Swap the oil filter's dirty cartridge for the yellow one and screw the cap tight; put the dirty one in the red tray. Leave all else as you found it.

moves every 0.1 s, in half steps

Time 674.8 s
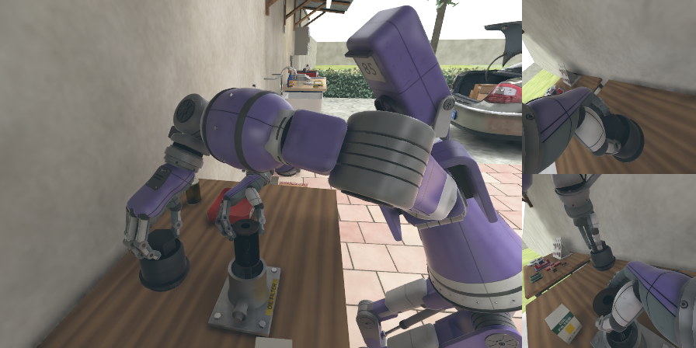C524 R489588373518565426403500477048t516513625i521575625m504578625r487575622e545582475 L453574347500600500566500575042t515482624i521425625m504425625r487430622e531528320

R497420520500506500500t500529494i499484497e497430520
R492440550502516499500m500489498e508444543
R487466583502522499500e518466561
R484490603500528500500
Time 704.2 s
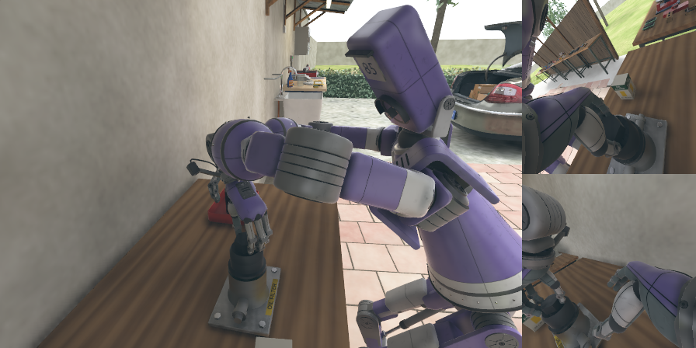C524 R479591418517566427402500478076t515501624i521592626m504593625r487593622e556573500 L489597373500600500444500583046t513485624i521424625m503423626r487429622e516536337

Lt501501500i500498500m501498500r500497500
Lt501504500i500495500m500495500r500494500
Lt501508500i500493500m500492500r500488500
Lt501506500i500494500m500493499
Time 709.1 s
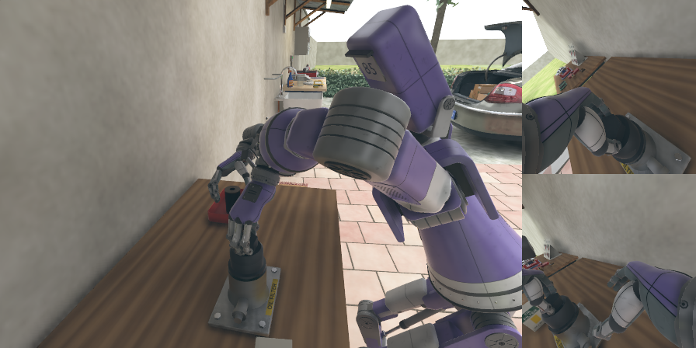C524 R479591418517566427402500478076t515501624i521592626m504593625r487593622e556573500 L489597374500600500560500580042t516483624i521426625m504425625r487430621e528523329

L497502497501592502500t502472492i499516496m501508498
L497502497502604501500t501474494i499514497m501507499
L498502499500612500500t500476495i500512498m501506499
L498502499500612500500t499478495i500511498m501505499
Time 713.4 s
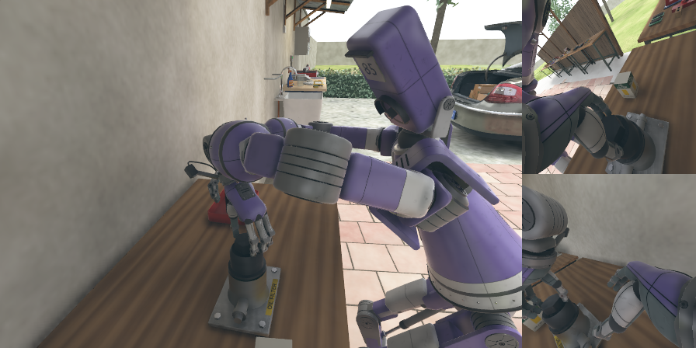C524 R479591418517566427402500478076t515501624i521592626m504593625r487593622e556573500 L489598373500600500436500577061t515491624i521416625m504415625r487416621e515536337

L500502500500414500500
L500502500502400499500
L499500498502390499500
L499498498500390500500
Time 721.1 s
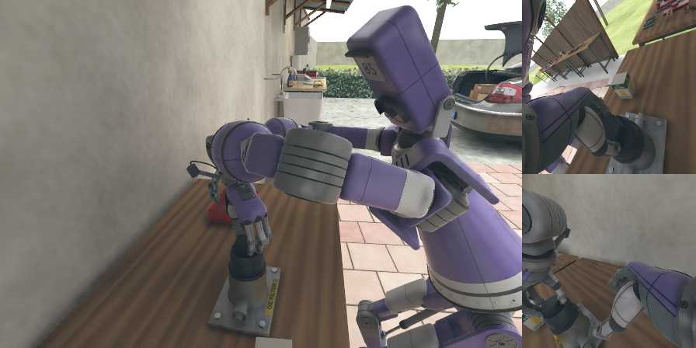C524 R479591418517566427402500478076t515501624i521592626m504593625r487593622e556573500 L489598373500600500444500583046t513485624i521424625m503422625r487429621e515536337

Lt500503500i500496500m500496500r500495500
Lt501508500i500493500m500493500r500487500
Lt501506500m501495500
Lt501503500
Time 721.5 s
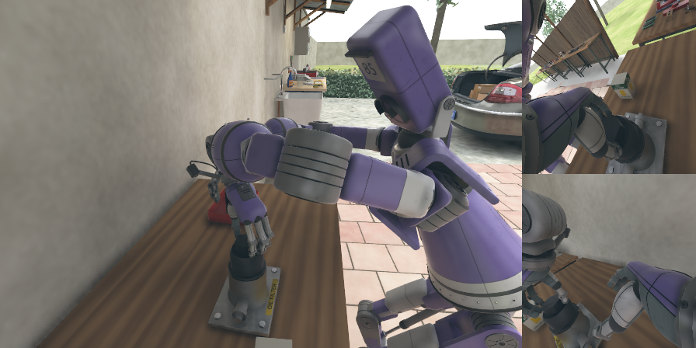C524 R479591418517566427402500478076t515501624i521592626m504593625r487593622e556573500 L489598373500600500444499583059t514491624i521417625m503416625r487418621e516536337

Lt501500500
L500500500500482500500
L500500500500456500500
L500500500500430500500
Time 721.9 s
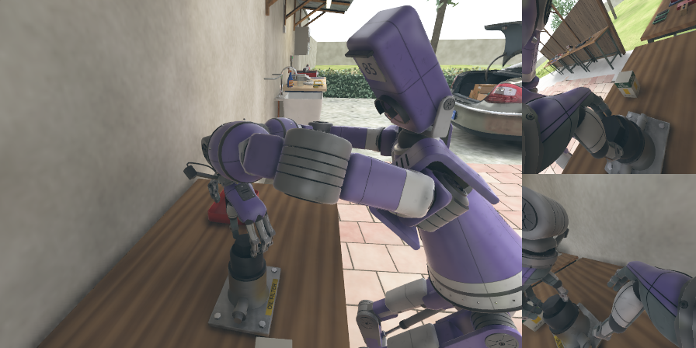C524 R479591418517566427402500478076t515501624i521592626m504593625r487593622e556573500 L489598373499600500433499574060t515491624i521416625m504416625r487416621e515537337

L500502500499412498500
L500502500501400498500
L500500500502398499500
L501498498500400500500
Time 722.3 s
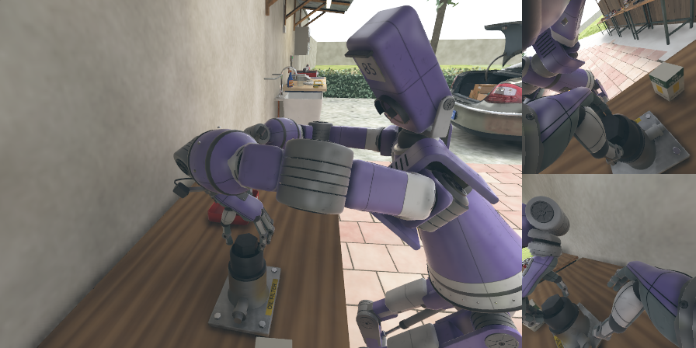C524 R479591418517566427402500478076t515501624i521592626m504593625r487593622e556573500 L489598374500600501401500514060t515491624i521416625m504416625r487416621e516539332

L502500499500398500500
L500500500500398500500
L500500500500400500500
L499500498500398500500
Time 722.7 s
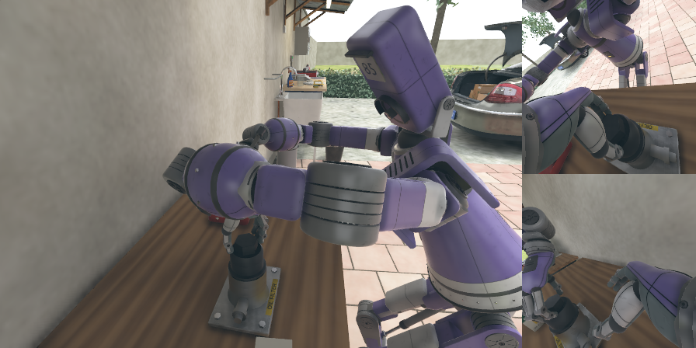C524 R479591418517566427402500478076t515501624i521592626m504593625r487593622e556573500 L489598374500600500418499442060t515491624i521416625m504416625r487415621e523542319

L501500498502400499500
L502500499502396499500
L502500499500398500500
L500500500500398500500
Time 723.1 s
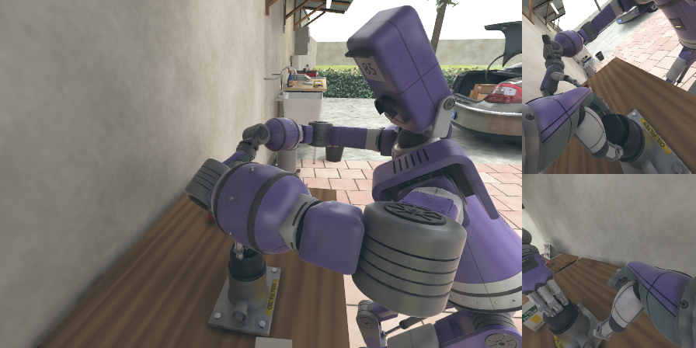C524 R479591418517566427402500478076t515501624i521592626m504593625r487593622e556573500 L489599373500600499478499402060t515491624i521416625m504416625r487415621e536549303

L501498502502398499500
L501498502502398499500
L500500500502398499500
L498500501500398500500
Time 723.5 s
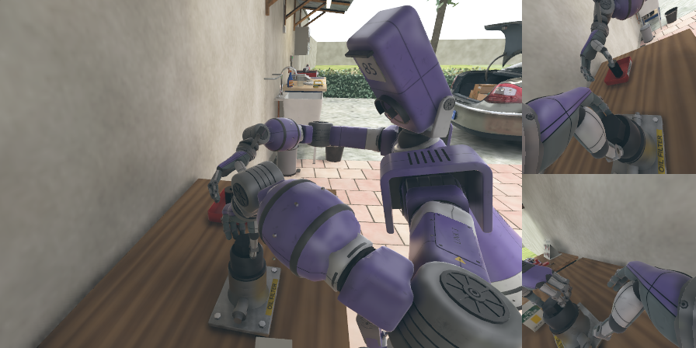C524 R479591418517566427402500478076t515501624i521592626m504593625r487593622e556573500 L489598373500600500550500413060t515491624i521416625m504416625r487415621e545565295

L498500501500396500500
L500500500500394500500
L500500500502398499500e479414521
L498498501502412499500
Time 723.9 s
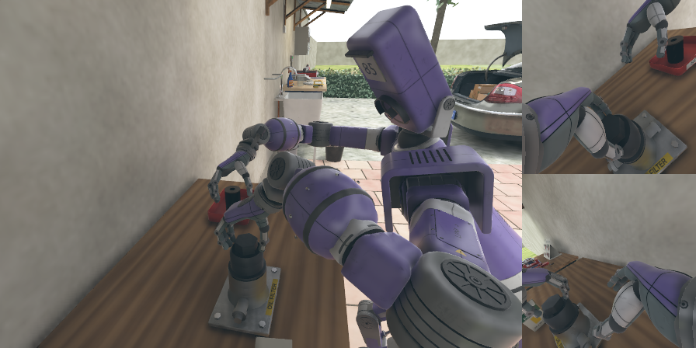C524 R479591418517566427402500478076t515501624i521592626m504593625r487593622e556573500 L489598373500600500596500471060t515491624i521416625m504416625r487415621e543557297

L498500501500426500500
L498500501500452500500
hold
hold
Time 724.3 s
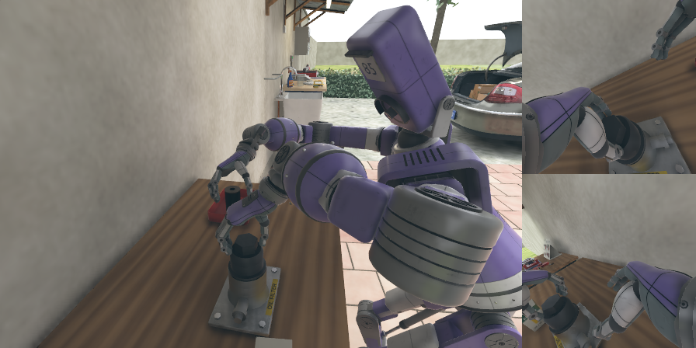C524 R479591418517566427402500478076t515501624i521592626m504593625r487593622e556573500 L489598374500600500600500507060t515491624i521416625m504416625r487415621e539543304

L501500498500500500500
hold
L500500500t500498500i500501500m500501500r500501500
Lt500493500i500507500m500507500r500507500
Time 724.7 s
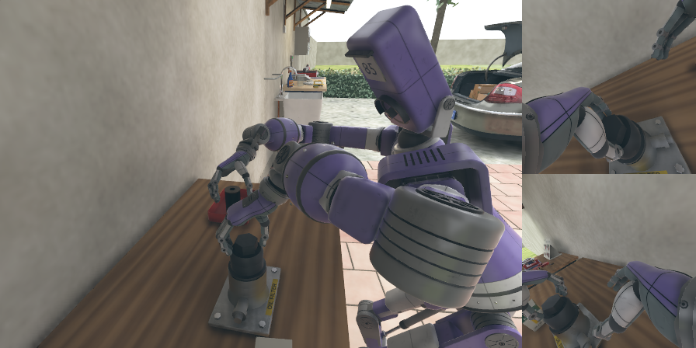C524 R479591418517566427402500478076t515501624i521592626m504593625r487593622e556573500 L489598373500600500600500507059t515491624i521416625m504416625r487416621e539543303

Lt500488500i500512500m500512500r500512500
Lt500488500i500512500m500512500r500512500
Lt501500500i500499500m500499500r500505500
Lt501490498i500503499m500499499
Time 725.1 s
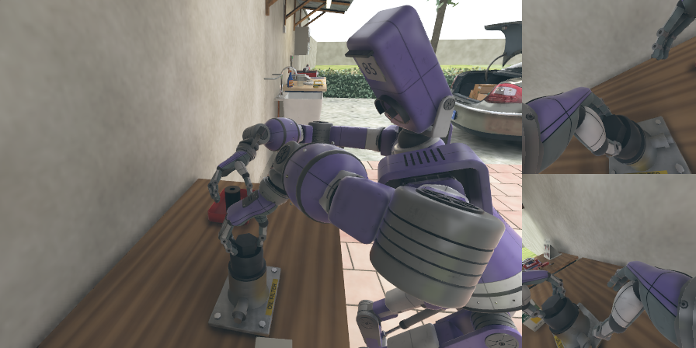C524 R479591418517566427402500478076t515501624i521592626m504593625r487593622e556573500 L489598373500600500600500507044t515484625i521425626m504425626r487428621e539543303

Lt502477495i499510498m500503498
Lt503468491i499516496m500507497r500499500
Lt503470492i499516496m500507498
L496500501500518500500t504468491i499520495m500510498r500503500
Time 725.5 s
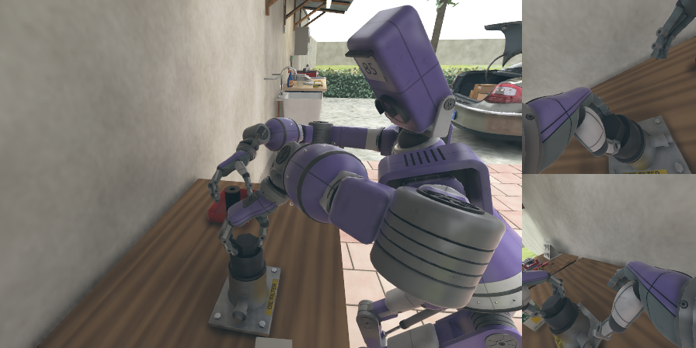C524 R479591418517566427402500478076t515501624i521592626m504593625r487593622e556573500 L489598373500600500600500507041t514481624i521425625m504425624r487427621e539543303

L496500501500542500500r500504500
L498500499500570500500
L498500501500590500500
L498500501500600500500
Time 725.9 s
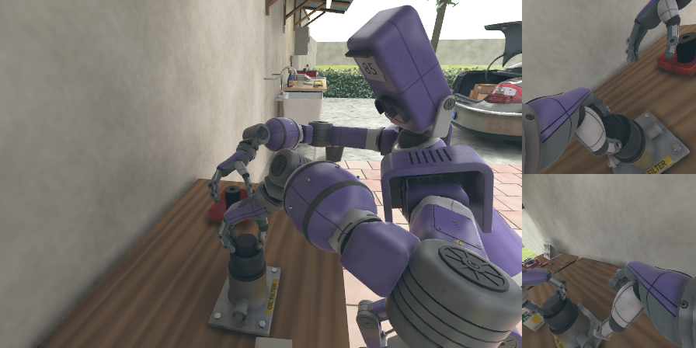C524 R479591418517566427402500478076t515501624i521592626m504593625r487593622e556573500 L489598373501600499593499462041t516481624i520425625m503426625r487430621e544559296

L500502500502604499500
L501502502500606500500t500469491i500519496m501508498
L501502502501604502500
L500502500500604500500e475430520
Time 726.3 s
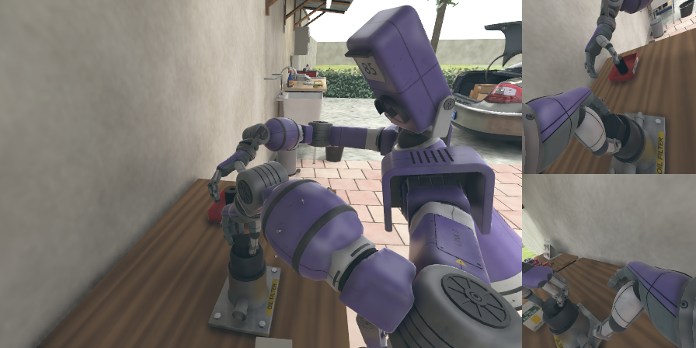C524 R479591418517566427402500478076t515501624i521592626m504593625r487593622e556573500 L489599373500600500542500409040t516481624i521425625m503426625r487431621e544562296

L500502500500606500500t501471492
L500502500500606500500
L502500499500604500500
L502502499500604500500t500473493
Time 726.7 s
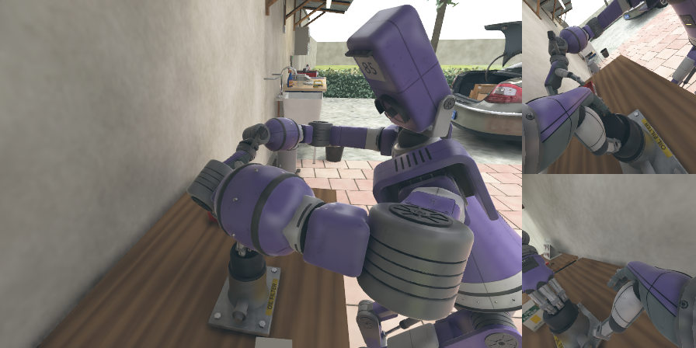C524 R479592418517566427402500478076t515501624i521592626m504593625r487593622e556573500 L488599373500600500468500405040t515480624i521424625m503425625r487431621e534547306

L502502499500604500500
L502500499500604500500
L500502500498604501500i499519496
L500502500498600501500
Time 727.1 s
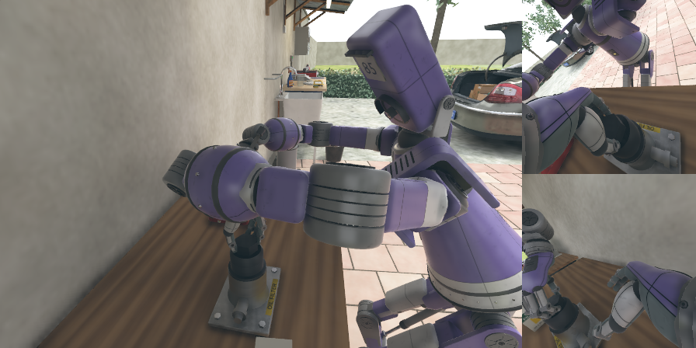C524 R479591418517566427402500478076t515501624i521592626m504593625r487593622e556573500 L489599374500600500412500453041t514481624i521425625m503425625r487431621e522541322

L501500498501596502500
L501500498500588500500
L501502496498578501500t497474493m502508498
L500502494498570501500
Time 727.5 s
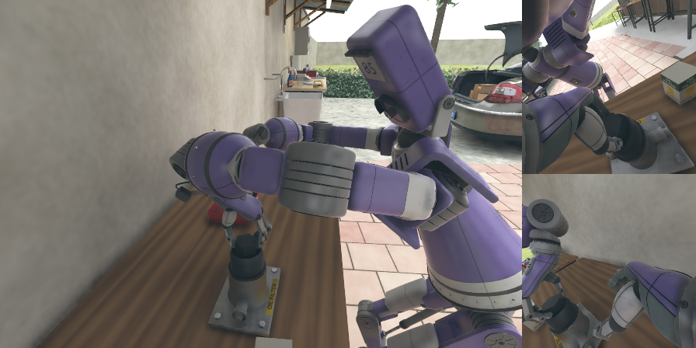C524 R479591418517566427402500478076t515501624i521592626m504593625r487593622e556573500 L489599375500600501401500514039t520480624i519424625m502427625r487431621e516539333

L500502492498562501500t492475493i501519496
L499502490499550502500
L496500487499542502500t491476493i502519496m503504499
L496500485498528501500t497476494i502517497m503504499
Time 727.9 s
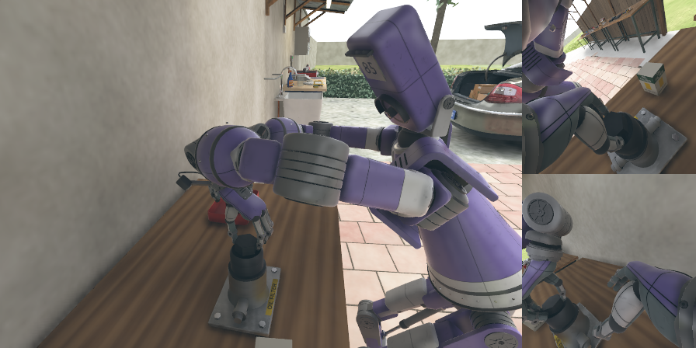C524 R479591419517566426402500478076t515501624i521592626m504593625r487593622e556573500 L489599376501600501412500548038t522479624i518424625m501430625r487431621e515538337

L495502483498516501500t496477494i502517497
Li502516497m503502499
Lt493479495
Lt496481496i501514498m501502499
L494500481t497491498i501507499m501501499
Lt500501500i501500500m500499500
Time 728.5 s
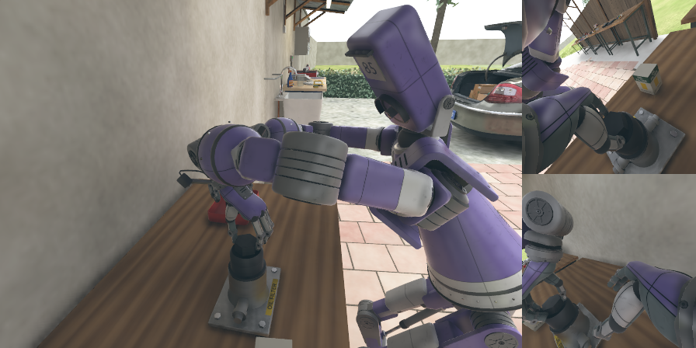C524 R479591419517566426402500478076t515501624i521592626m504593625r487593622e556573500 L489599376501600501415500553038t524480624i518423626m500430625r487431621e515538337

L494500481497502503500i501499500r500499500
L495498483499500502500t500501500i500499500m501497500r500497500
L495498483t500502500i500498500m501496500r500496500
L495496489501500502500t501503500i500496500m501497500r500495500
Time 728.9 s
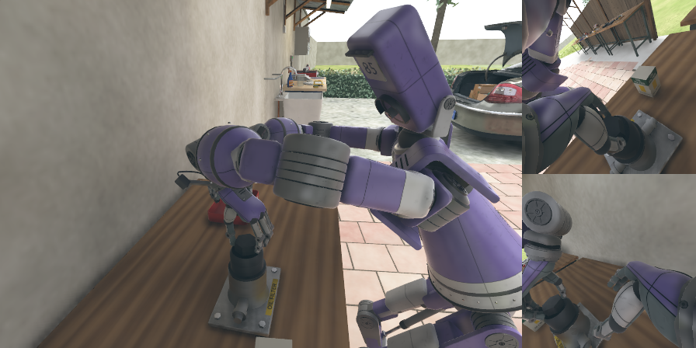C524 R479591417517566427403500478076t515501624i521592626m504593625r487593622e556573500 L489598373501600500415500552044t524482624i518420626m500426625r487428621e515538336

L499482498t496510500i501491500m501489500r501493501
L501464502t494512500i502490500m501485500r500486500
L505442494500498500500t493509500i502494500m503489500r501487500e518464503
L512424484500494500500t495504500i502500500m502496500e535436504
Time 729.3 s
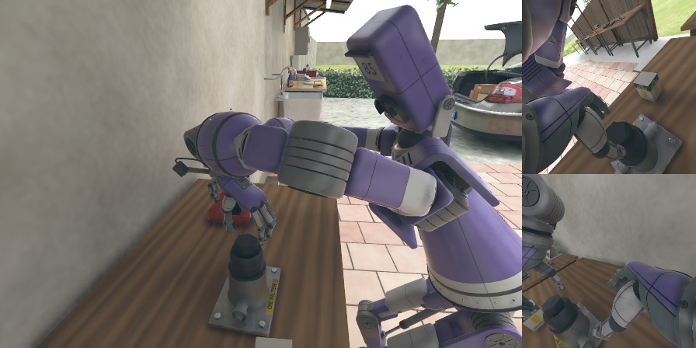C524 R479592418517566427402500478076t515501624i521592626m504593625r487593622e556573500 L489589372500600500414500552067t518494625i520411626m503412625r487414622e517534336

L525426470500484500500t497501500m502500500e547434489
L535440456500472500500t498500500e551452467
L539460447500468500500e549472454
L538468445500468500500e551478452
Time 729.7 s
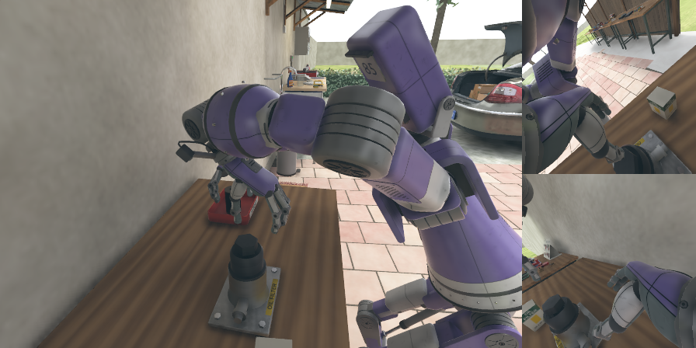C524 R479592418517566427402500478076t515501624i521592626m504593625r487593622e556573500 L496577363499600501406499534066t515494625i521413626m504412625r488412622e527523330

L531474458499474498500e543484462
L523482470499482498500e529488477
L512490484498488499500
L505496494
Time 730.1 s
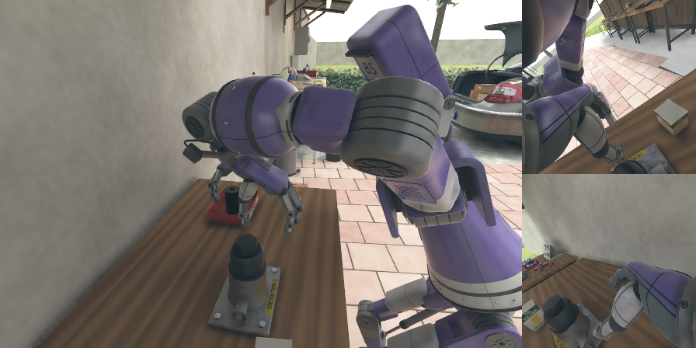C524 R479591418517566427402500478076t515501624i521592626m504593625r487593622e556573500 L500574357500600500402500522066t515494625i521413626m504412625r488412622e534521324

L500500500500500500500
hold
L500500500
hold
